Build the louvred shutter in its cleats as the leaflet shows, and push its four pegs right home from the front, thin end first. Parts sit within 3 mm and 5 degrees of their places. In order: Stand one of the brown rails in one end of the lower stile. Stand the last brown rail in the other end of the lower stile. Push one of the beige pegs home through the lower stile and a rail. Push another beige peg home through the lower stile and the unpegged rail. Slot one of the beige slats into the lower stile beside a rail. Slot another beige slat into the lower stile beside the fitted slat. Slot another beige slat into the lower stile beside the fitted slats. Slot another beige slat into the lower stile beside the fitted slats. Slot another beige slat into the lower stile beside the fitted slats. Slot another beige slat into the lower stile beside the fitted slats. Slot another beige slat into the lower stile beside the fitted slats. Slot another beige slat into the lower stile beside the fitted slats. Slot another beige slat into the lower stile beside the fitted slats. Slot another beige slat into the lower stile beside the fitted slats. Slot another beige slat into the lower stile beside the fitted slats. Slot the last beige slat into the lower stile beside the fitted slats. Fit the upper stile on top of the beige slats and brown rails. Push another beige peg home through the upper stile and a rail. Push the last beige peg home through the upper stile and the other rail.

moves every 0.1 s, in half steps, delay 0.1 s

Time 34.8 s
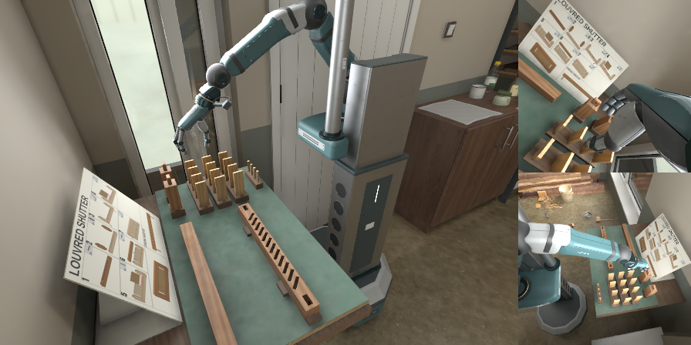C533 R440604448501600500409501459058t515511625i521583625m504583625e540514497

R418532457
R424538459
R441550469
R463560480
R480562490
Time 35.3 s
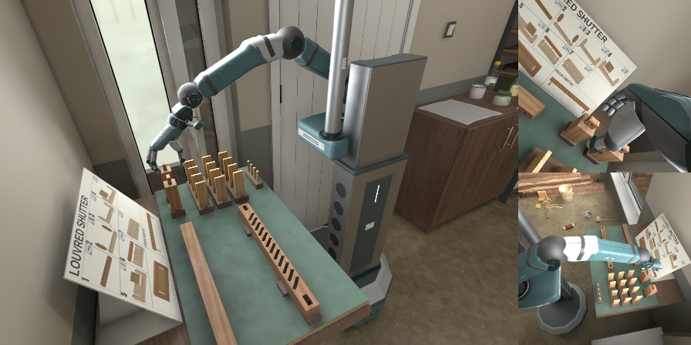C533 R420616438501600501409501459058t515511625i521583625m504583625e522534488

R492558497
R500554500
R502550501
R500536500
R500522500
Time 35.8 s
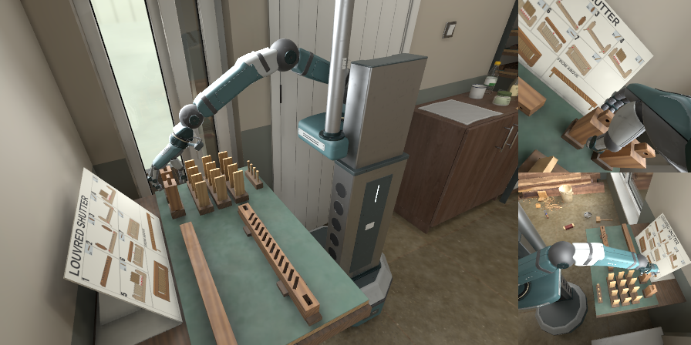C533 R419631437501600500409501459058t515511625i521583625m504583625e517542486

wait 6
R500500500
hold
hold
hold
R501498498
R501496498502498501500t500506500i500494500m500494500
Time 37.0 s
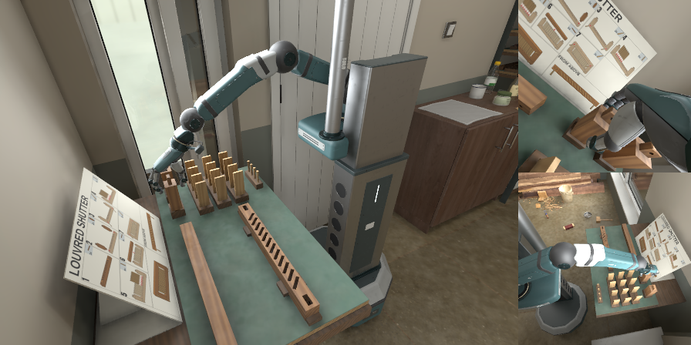C533 R419633437500600500409500459058t515511625i521583625m504583625e517544486

R501496498t500512500i500488500m500488500
Rt500512500i500488500m500488500
Rt500511500i500489500m500489500
Rt500504499i500496499m500498499
Rt501512497i500492498m500497498
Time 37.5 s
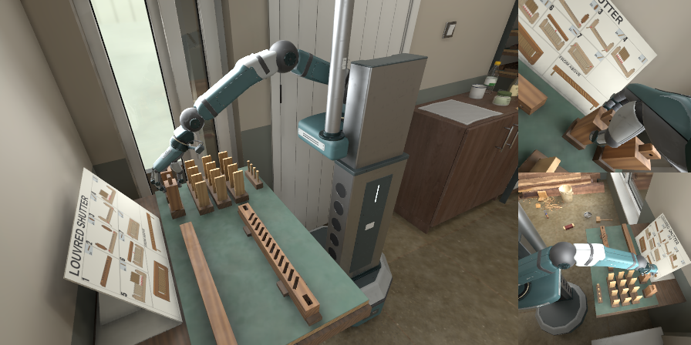C533 R419632437500600501409500458035t515521625i521571626m504571626e517544486

Rt502521494i499488497m500495498
Rt502522494i499487497m500494498
R500498500t502523494i499484496m500491498
R500492500
R500486500
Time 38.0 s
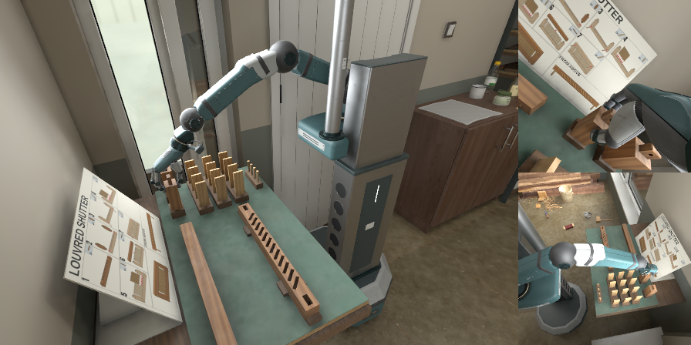C533 R419632437500600501409500458032t515523624i521571625m504571625e517544486

R502474501
R502466501
R500460500
R500458500
R500458500
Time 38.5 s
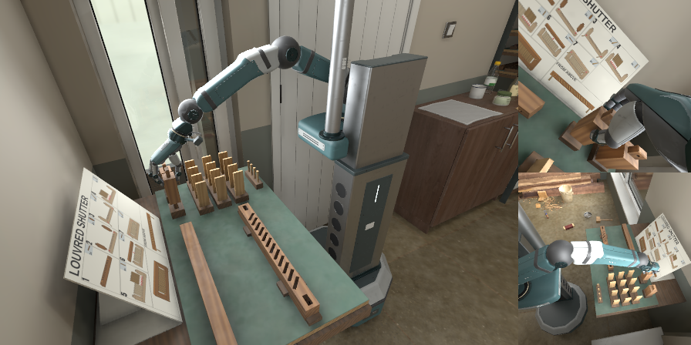C533 R419624437500600501409500458032t515523624i521570625m504571625e518541486

R500460500
R502472501
R500482500
hold
hold
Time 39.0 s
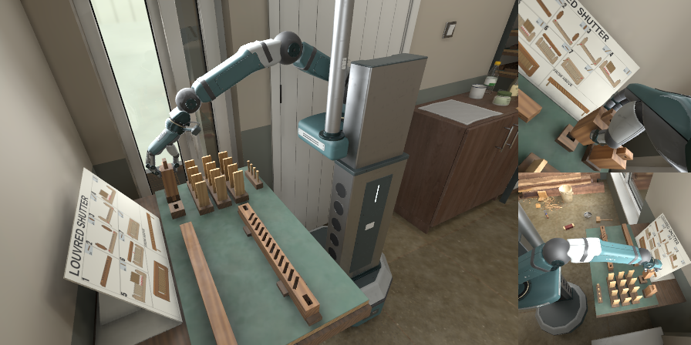C533 R419617437500600501409500458032t515523624i521570625m504571625e520537487

R502498501
hold
Rt501523494 B499500500
B491500500
B476500500
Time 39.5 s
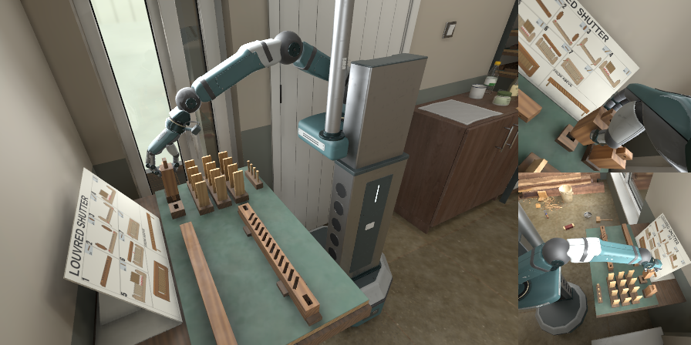C533 R419617437500600500409500458032t515523624i521570625m504571625e520537487

B461500500
B451500500
R501498498 B448500499
B451500499
B460500499
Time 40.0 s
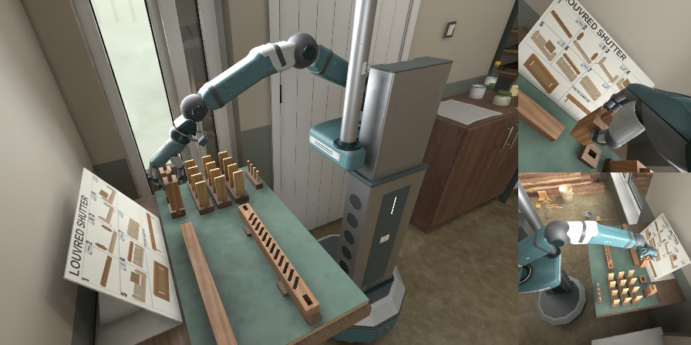C533 R428617415500600501409500458032t515523624i521570625m504571625e529537468

B473500500
hold
hold
B500500500
R508498503
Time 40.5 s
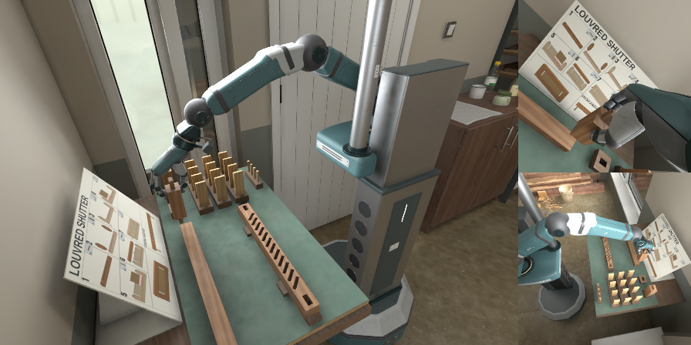C533 R432617408500600500409500458032t515523624i521570625m504571625e534537457

R518498503
R529500514
R542498521
R559498524
R572500531501498498500
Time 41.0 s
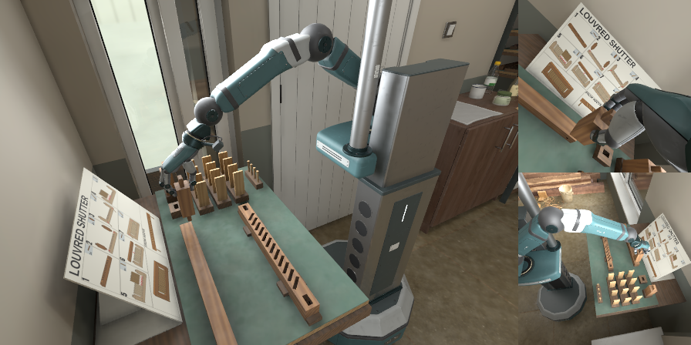C533 R440617410500600500409500458032t515523624i521570625m504571625e538531459

R582500538
R589500541
R595500540
R592500540
R584500537501498498500
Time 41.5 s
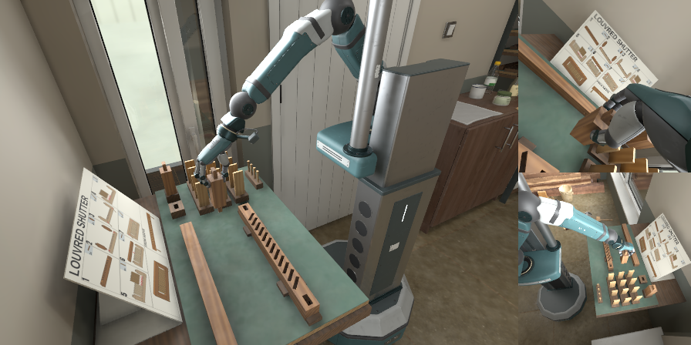C533 R463617420499600501410500457032t515523624i521570625m504571625e552515465

R577502534
R561510528
R543516519t500523494
R523518509
R509514504
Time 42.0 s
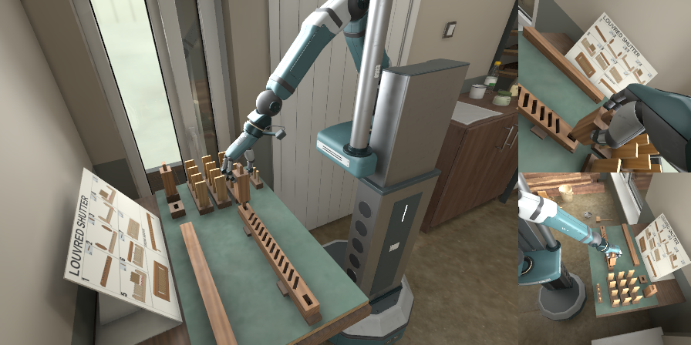C533 R480620428500600501410500457032t514523624i521570625m504571625e563507470

R503508502
R500502500
hold
hold
Rt503523493i500485496
hold
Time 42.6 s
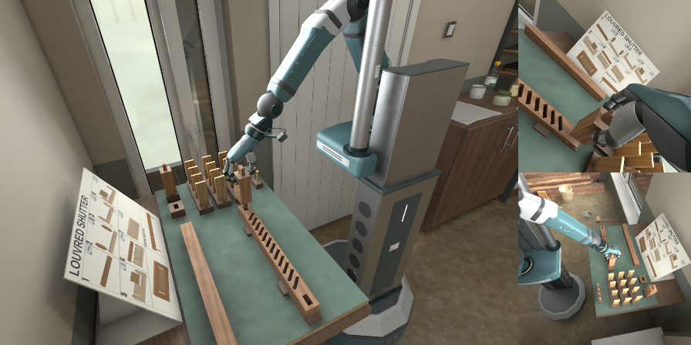C533 R480621428500600501410501457032t513523624i521570625m504571625e563508470

hold
R500500500
R500504500
R501506498500502497500
R503508500
R502510501
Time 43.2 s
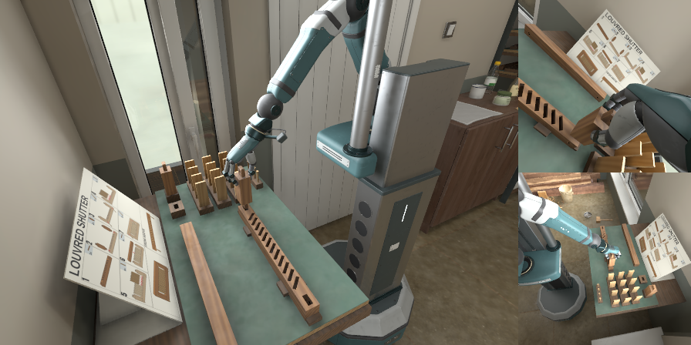C533 R480622428501600501410501457032t514523624i521570625m504571625e562508470

R500510500
R500510500
R500512500
R502512501
R502510501
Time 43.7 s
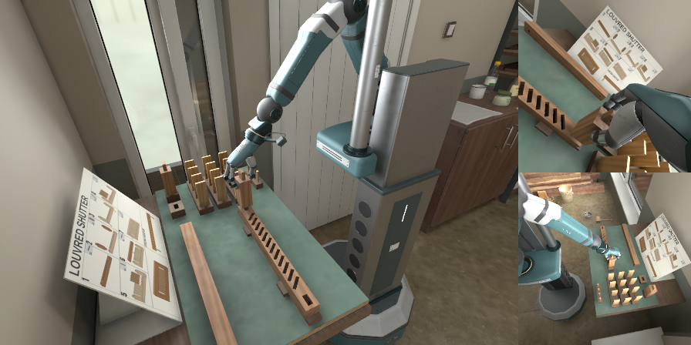C533 R480625428501600501410502457032t514523624i521570625m504571625e560509469

R500510500
R500510500
R500510500
R502510501
R502508501t503523494
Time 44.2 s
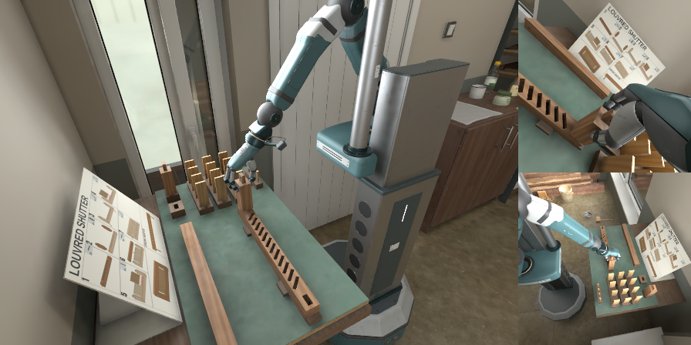C533 R480628428501600501410502457032t514523624i521570625m504571625e558510468

R500506500
R500504500
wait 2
Rt501512498i500492499m500496499
Rt500501500i500499500m500499500
Rt500498500i500502500m500502500
Rt500496500i500504500m500504500
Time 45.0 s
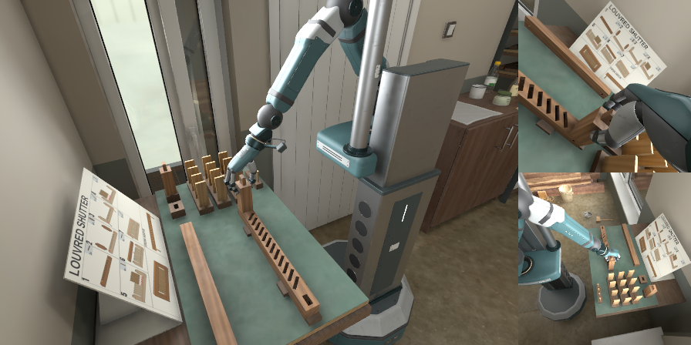C533 R480630428501600501410502457034t515522624i521570626m504571625e557511467

Rt500490500i500510500m500511500
Ri500510500
Rt500494500i500507500m500506500
Rt500499500i500502500
hold
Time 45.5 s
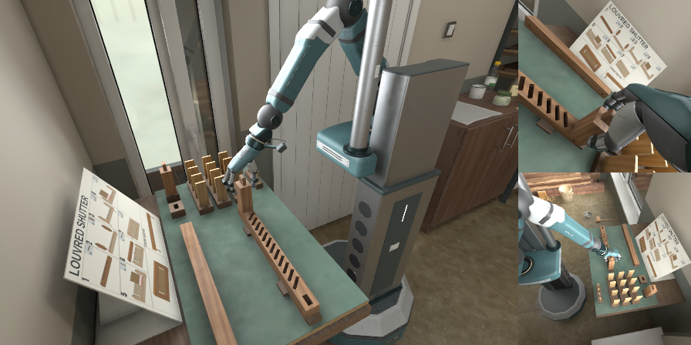C533 R480630428501600501410502457055t515512625i521581626m504582626e557511467

hold
R500496500t501498500i500502500m500502500
R500488500
R502476501t500498500
R502460501
R500444500
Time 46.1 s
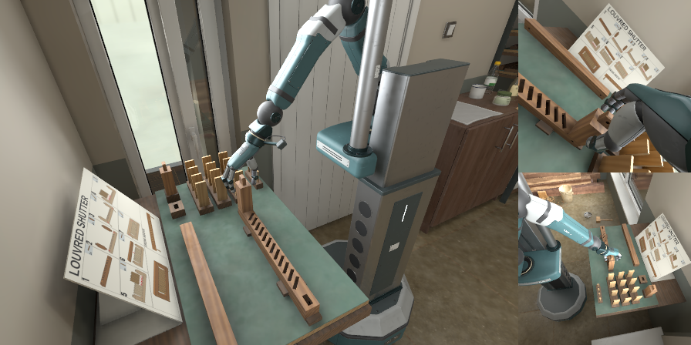C533 R481626428501600501410502457058t515510625i521583626m504583626e559510468

R496432502
R484436508502500501500
R465452514503502502500
R443472523503502502500
R425490532505502504500
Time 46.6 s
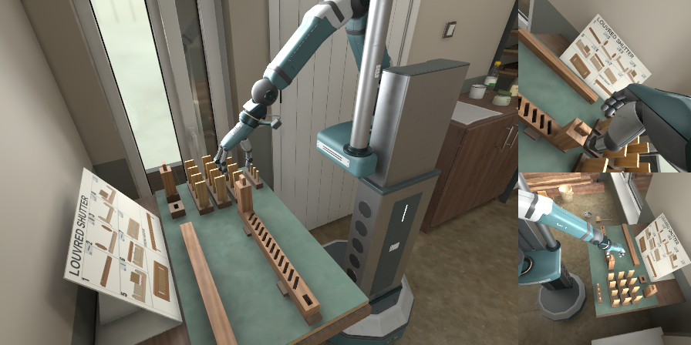C533 R475611430500600502409501458058t515510625i521583626m504584626e565506472

R412500539506502505500
R406502543506502505500
R404500543506502505500
R404500543508500506500
R405502544508500506500
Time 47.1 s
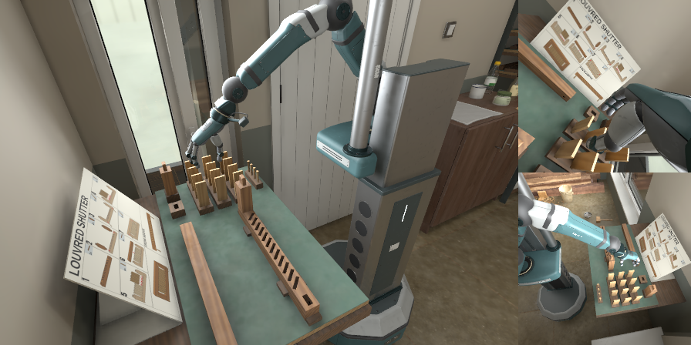C533 R451611441497600509408501460058t515510625i521583626m504584626e552513472

R405502544508500506500
R404500543508500506500
R404500543508498506500
R408504541508498506500
R412506539506498505500
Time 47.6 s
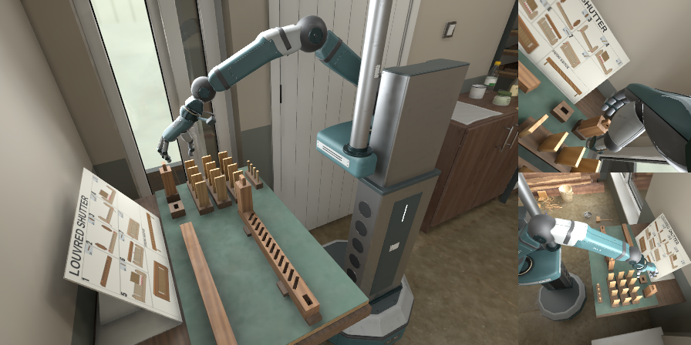C533 R424611452493598516409501459058t515510625i521583626m504584626e536527474

R425518534506498505500
R444538526
R467552515502498504500
R484560508
R495558504
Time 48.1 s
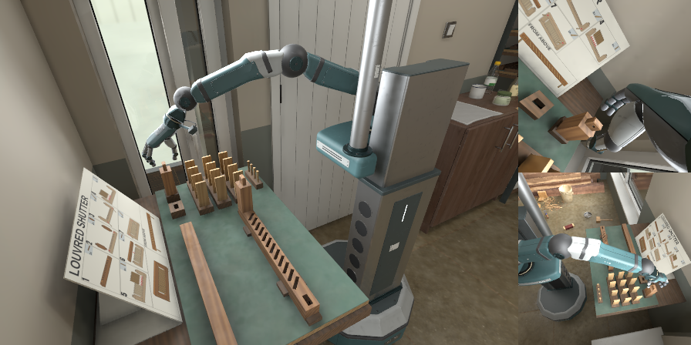C533 R409620459491597520409501458058t515510625i521583626m504584626e524545476

R500556500
R501544498500500500500
R503530500
R502516501
hold
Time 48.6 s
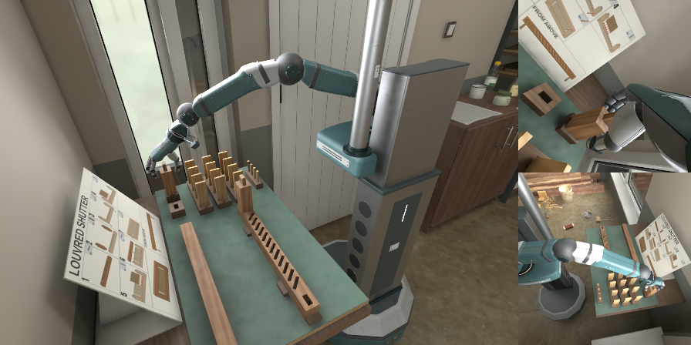C533 R409632459491597521409500458058t515510625i521583626m504584626e521551476

hold
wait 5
R500498500
R498498499t500506500i500494500m500494500
Rt500512500i500488500m500488500
Rm500487500
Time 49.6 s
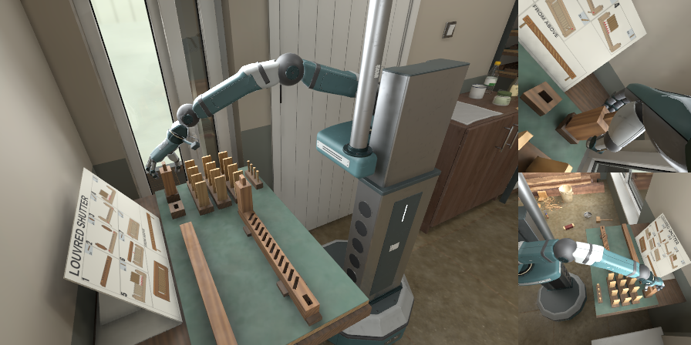C533 R408632459491597521409500458056t515511625i521582626m504582626e521552476

Rt500511500i500489500m500489500
Rt500503500
Rt500503499i500497499m500498499
Rt501512497i499493498m501496498
Rt502522494i499488496m501494497
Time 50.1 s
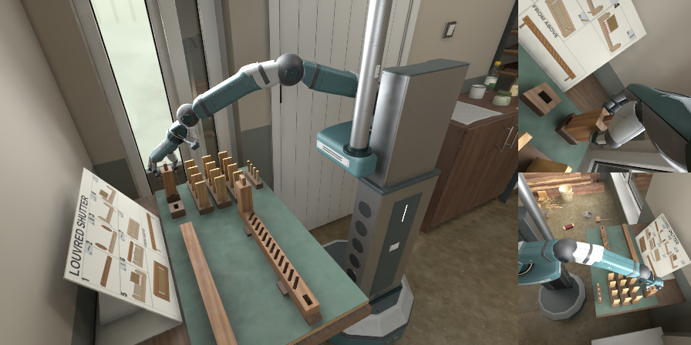C533 R408632459491597521409500458035t515520625i521570626m504570626e521552476

R503498500t502524493i499486496m500493497
R501492498t502524493i500484495m500491497
R500486500i500484496
R500476500
R502466501
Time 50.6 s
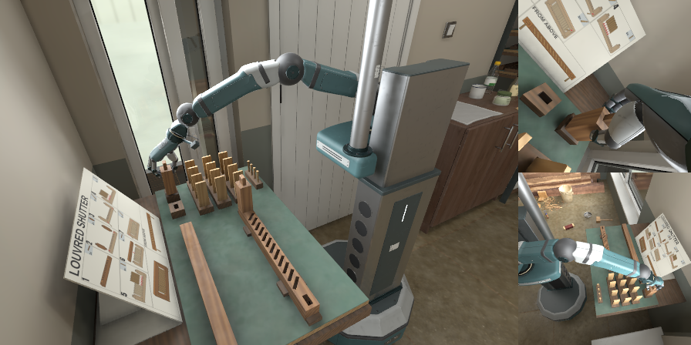C533 R408631459491597521409500458032t516522624i521570625m504570625e521551476

R502458501
R500456500
R500460500
R500462500
R502470501
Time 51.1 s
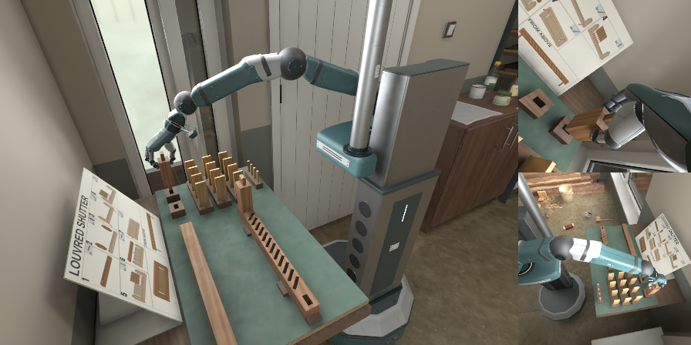C533 R408621459491597520409500458032t516523624i521570625m504570625e523547476

R502482501
R500492500
hold
hold
hold
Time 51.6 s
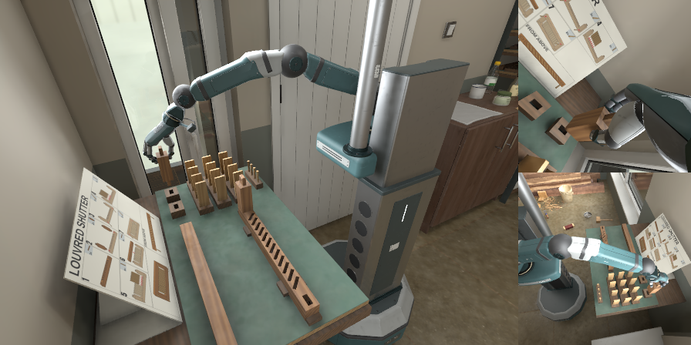C533 R408617459491597521409500458032t516523624i521570625m504570625e523546476

B498500500
B493500500
B485500500
B477500500
B470500499
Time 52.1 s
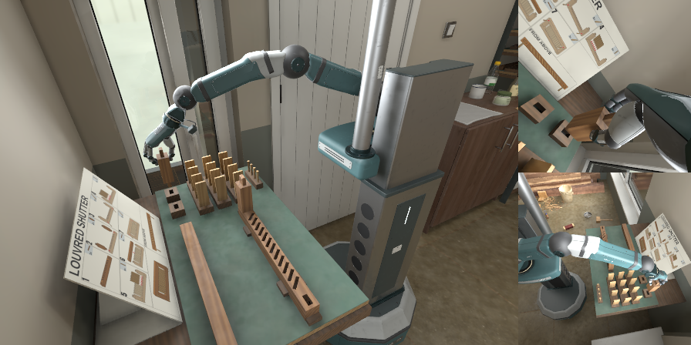C533 R410617455491597520409500458032t516523624i521570625m504570625e525546473

B463500499
B455500499
B449500499
B444500499
B440500499
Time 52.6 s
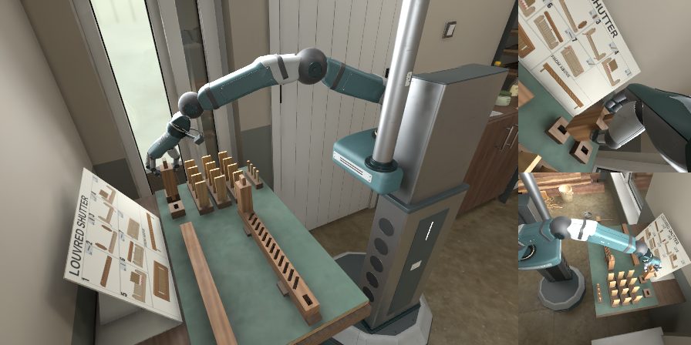C533 R420617434491597521409500458032t516523624i521570625m504570625e534546453

B436500499
Rt501523494 B433500499
B431500499
B429500499
B429500499
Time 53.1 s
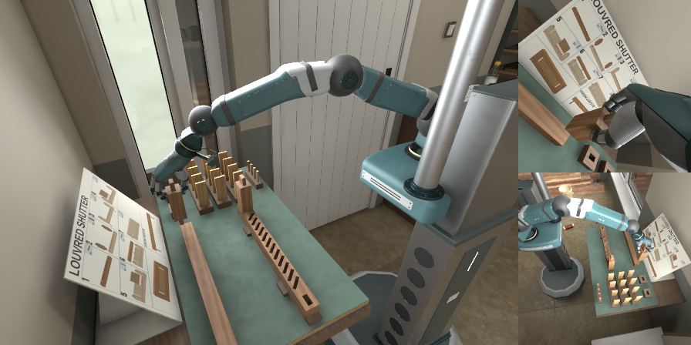C533 R434617402491597521409500459032t515522624i521570625m504570625e548546421

B430500499
B431500499
B433500499
B436500499
B441500499
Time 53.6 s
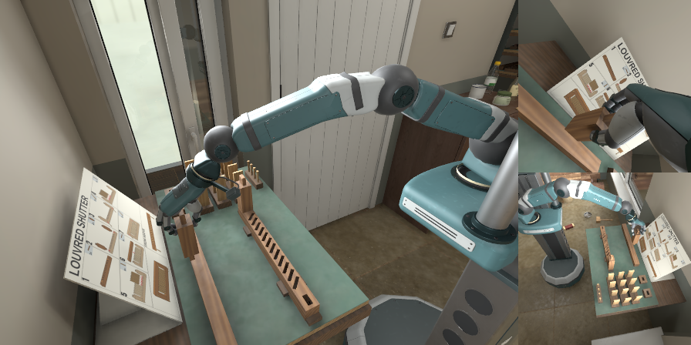C533 R450617368491597521409500459032t515522624i521569625m504570625e563546387

B446500499
B451500499
B457500499
B464500500
B471500500
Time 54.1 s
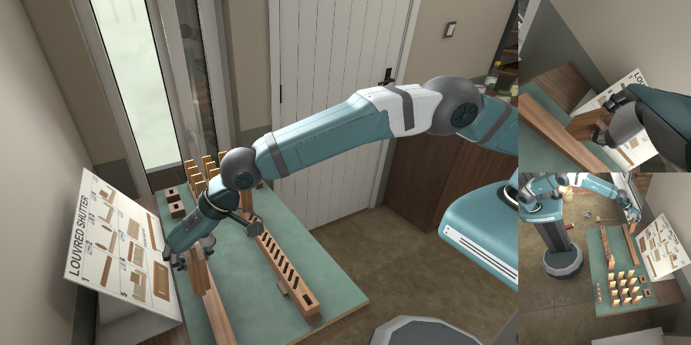C533 R461617344491597521409500459032t515522624i521569625m504570625e575546361

B478500499
B486500499
hold
hold
hold
